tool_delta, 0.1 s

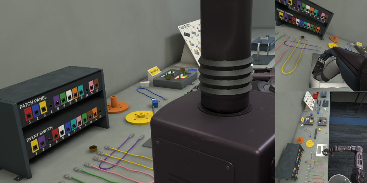R 93 432 916, -28 95 -14, -58 -5 81, 39, tips 13 13 104, 20 65 105, 6 64 105, -8 36 47, -18 35 42. Base. Camera 529, -2 32 95, 100 8 0

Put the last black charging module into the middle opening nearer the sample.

R501500500500500500485t501513498i499493499m500493498r500500500l501499501 B500496501
